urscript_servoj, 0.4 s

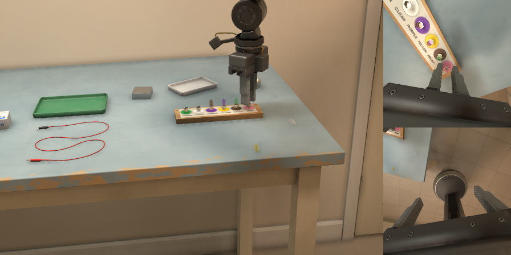R joints 148 1 -125 119 -33 37 -151, 385 -36 320, 0 0 -100, 0 -100 0, 110. L joints 89 7 -113 57 -70 11 162, 630 144 39, 0 0 -100, 33 -94 0, 20. Torso joints 749. Camera -238 920 489, 75 -52 -41, -58 -81 -3
servoj([2.5916, 0.0088, -2.1801, 2.0818, -0.5718, 0.6445, -2.6272]) # right
rq_move(0) # right
servoj([1.5548, 0.1264, -1.9703, 1.0031, -1.2175, 0.1988, 2.8199]) # left
rq_move(209) # left
set_torso([0.749])

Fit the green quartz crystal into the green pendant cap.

servoj([2.5910, 0.0076, -2.1803, 2.0802, -0.5719, 0.6451, -2.6274]) # right
servoj([1.6205, 0.1477, -2.0118, 1.0129, -1.2194, 0.2674, 2.5775]) # left
